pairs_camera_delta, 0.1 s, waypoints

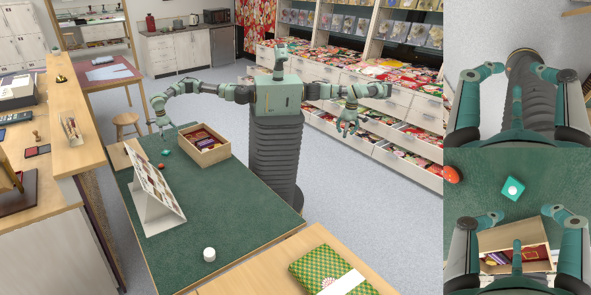R -338 -69 1697, 16 85 51, 31 -53 79, 77, tips 0 -34 147, 46 27 147, -46 26 147. L 678 -81 1486, 5 84 54, -46 50 -73, 50, tips 0 33 146, 28 -17 147, -29 -16 146. Base. Camera 972, -4 -84 -55

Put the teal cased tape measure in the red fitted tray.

R: position x=-13 y=+16 z=+13 rotation rx=+0.2 ry=+2.7 rz=+1.7 grip=-1 thumb thumb_x=+0 thumb_y=+0 thumb_z=+0 index index_x=+0 index_y=+0 index_z=+0 middle middle_x=+0 middle_y=+0 middle_z=+0 | L: position x=+0 y=+0 z=+0 rotation rx=-0.1 ry=+0.2 rz=+0.7 grip=+1 thumb thumb_x=+0 thumb_y=+1 thumb_z=+0 index index_x=+0 index_y=+0 index_z=+0 middle middle_x=-1 middle_y=+0 middle_z=+0 | base forward=+0 left=+0 turn_left=+0.0
